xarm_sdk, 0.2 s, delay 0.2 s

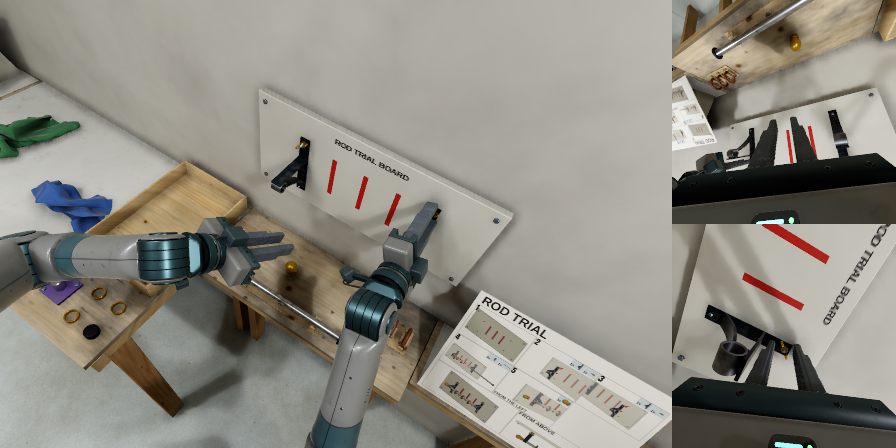R 778 -67 379, 100 5 -1, -1 32 95, 34. L 586 156 286, 81 -25 -53, 30 96 0, 25. Base. Camera 231 -115 951, 56 25 -79, 56 -82 14
right.set_servo_cartesian([778.1, -67.3, 379.1, 90.4, 18.4, 93.1])
right.set_gripper_position(226)
left.set_servo_cartesian([585.5, 156.4, 286.4, -179.9, 57.8, 162.9])
left.set_gripper_position(163)
base.move(0.0, 0.0, 0.0)

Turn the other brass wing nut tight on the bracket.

right.set_servo_cartesian([751.3, -68.9, 379.4, 90.4, 18.5, 93.1])
left.set_servo_cartesian([585.7, 156.3, 286.3, -179.9, 57.8, 162.9])
